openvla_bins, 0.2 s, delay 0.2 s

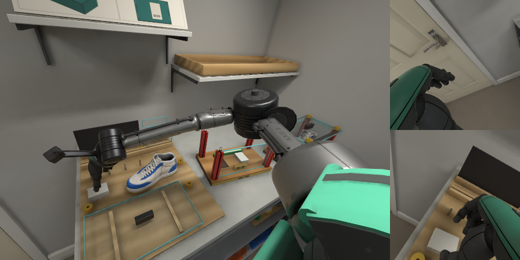R -309 154 501, -30 87 39, -53 -49 69, 33, tips 15 14 124, 15 80 126, 6 43 74, -10 40 66, -21 39 60. L -479 65 50, -9 85 52, 66 44 -61, 96, tips 15 12 123, 21 -106 124, 4 -106 125, -13 -107 122, -28 -104 102. Base. Head -42 26. Camera 493, 9 -85 -52

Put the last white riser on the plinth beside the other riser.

127 141 136 128 128 128 92 128 128 128 128 128 128 128 128 128 128 128 128 128 128 128 128 128 128 128 128 128 255 128 128 128 128 128 128 128 128 128 128 128 128 128 128 128 128 128 128 128 128
